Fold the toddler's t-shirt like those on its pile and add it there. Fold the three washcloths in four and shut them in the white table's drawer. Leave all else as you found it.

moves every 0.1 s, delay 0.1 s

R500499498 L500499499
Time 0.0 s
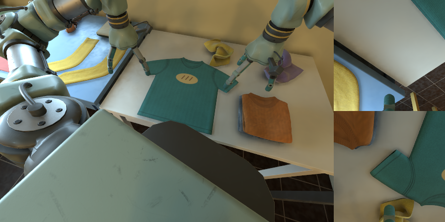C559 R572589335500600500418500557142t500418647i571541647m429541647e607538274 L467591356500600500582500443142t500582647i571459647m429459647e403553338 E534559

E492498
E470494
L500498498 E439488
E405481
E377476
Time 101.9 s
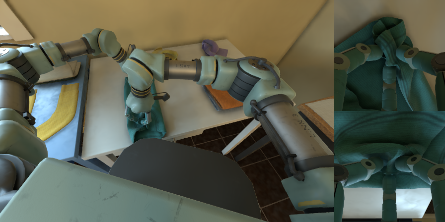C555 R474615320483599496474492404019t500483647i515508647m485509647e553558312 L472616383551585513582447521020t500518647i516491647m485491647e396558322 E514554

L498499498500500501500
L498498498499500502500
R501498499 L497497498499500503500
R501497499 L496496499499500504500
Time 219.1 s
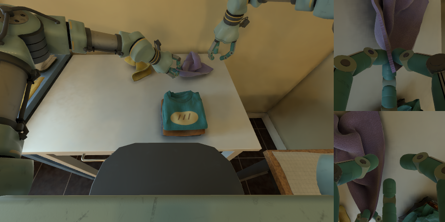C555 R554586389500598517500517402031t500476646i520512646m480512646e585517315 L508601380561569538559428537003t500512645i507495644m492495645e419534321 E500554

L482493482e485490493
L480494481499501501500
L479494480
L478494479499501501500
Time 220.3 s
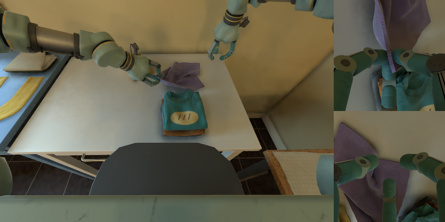C555 R554586389500598518500518402031t500476646i520512646m480512646e585517315 L486596361559573535563432537004t500512645i507495644m492495645e397524309 E500554

L481496482
L486496486
L491497489
L495498493500500501500
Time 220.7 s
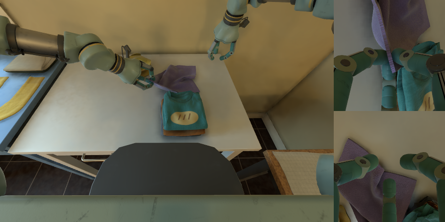C555 R554586389500598518500518402031t500476646i520512646m480512646e585517315 L480595356559574534564432537004t500512645i507495644m492495645e391522304 E500554

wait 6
L501499499
hold
hold
hold
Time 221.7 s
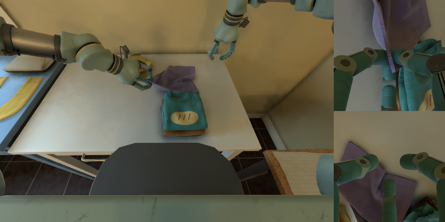C555 R554586389500598518500518402031t500476646i520512646m480512646e585517315 L479595355558574534564433537004t500512645i507495644m492495645e389522303 E500554

R498500496499500500500
R495502493498499500500
R489506487497498500500
R484508482497498500500
R479510477496498500500
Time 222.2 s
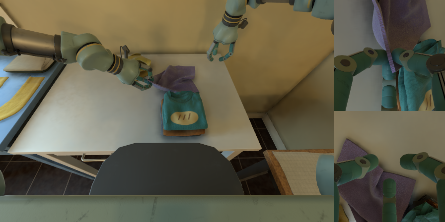C555 R552587387500599516501516401031t500476646i520512646m480512646e584517315 L479595355558574534564433537004t500512645i507495644m492495645e389522303 E500554

R477511474495497500500
R475512472495497500500
R475513472494497499500
R476514474494497499500
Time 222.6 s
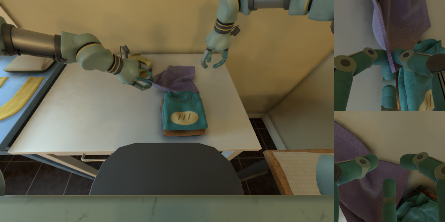C555 R545591379500599511504511401031t500476646i520512646m480512646e584517315 L479595355558574534564433537004t500512645i507495644m492495645e389522303 E500554

R478514476494497500500
R481515479494497500500
R485516482495497500500
R489518486496498500500
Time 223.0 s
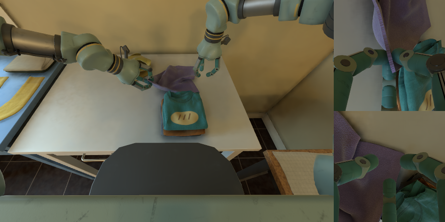C555 R537596371500600504508504400031t500476646i520512646m480512646e581518317 L479595355558574534564433537004t500512645i507495644m492495645e390522303 E500554

R491520490
R493522492
R495522494
R497522495
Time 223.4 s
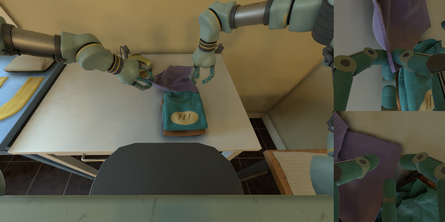C555 R533603367500600500510500400031t500476646i520512646m480512646e580521318 L479595355558574534564433537004t500512645i507495644m492495645e390522303 E500554

R499519497
R499516498
R500513498
R500511499
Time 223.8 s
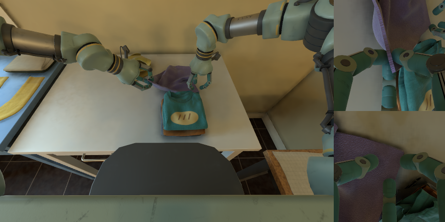C555 R532611366500600500510500400031t500476646i520512646m480512646e580525320 L479595355558574534564433537004t500512645i507495644m492495645e390522303 E500554

R501511499
R501509499
R501508499
R500506499
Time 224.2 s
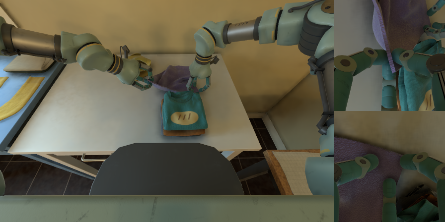C555 R532615366500600500510500400031t500476646i520512646m480512646e579528321 L479595355558574534564433537004t500512645i507495644m492495645e390522303 E500554

R500504499
R500502499
hold
L501499499
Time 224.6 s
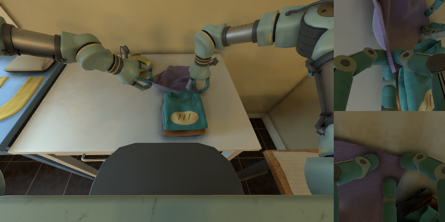C555 R532617366500600500510500400031t500476646i520512646m480512646e579529321 L479595355558574534564433537004t500512645i507495644m492495645e390522303 E500554

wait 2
Rt500501500i498499500m501499500
Rt500505499i494497498m505496498
Rt500508497i490494496m510494496
Rt500508497i490494496m510494496
R501500498t500506498i492495497m508495497
